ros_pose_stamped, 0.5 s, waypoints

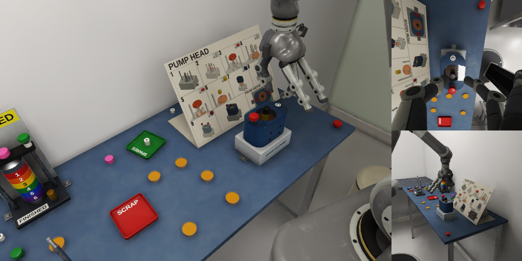R 537 -107 230, -3 -1 -100, -96 -28 3, 33, tips 0 -29 176, 30 125 157, 0 27 178, -30 124 157. Base. Camera -13 329 703, 70 -23 -68, -37 -92 -7
pose: {position: {x: 0.5370, y: -0.1073, z: 0.2304}, orientation: {x: 0.799, y: -0.601, z: -0.007, w: 0.014}}
gripper: {position: 0.0327}
thumb: {thumb_x: 0.0000, thumb_y: -0.0294, thumb_z: 0.1758}
index: {index_x: 0.0303, index_y: 0.1246, index_z: 0.1570}
middle: {middle_x: 0.0000, middle_y: 0.0265, middle_z: 0.1780}
ring: {ring_x: -0.0303, ring_y: 0.1243, ring_z: 0.1572}
base: {forward: 0.0000, left: 0.0000, turn_left: 0.000}

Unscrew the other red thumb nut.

pose: {position: {x: 0.5256, y: -0.0333, z: 0.1996}, orientation: {x: 0.647, y: -0.762, z: -0.015, w: 0.011}}
gripper: {position: 0.0324}
thumb: {thumb_x: 0.0000, thumb_y: -0.0293, thumb_z: 0.1760}
index: {index_x: 0.0303, index_y: 0.1247, index_z: 0.1569}
middle: {middle_x: 0.0000, middle_y: 0.0260, middle_z: 0.1779}
ring: {ring_x: -0.0303, ring_y: 0.1242, ring_z: 0.1574}
base: {forward: -0.0002, left: 0.0000, turn_left: 0.000}
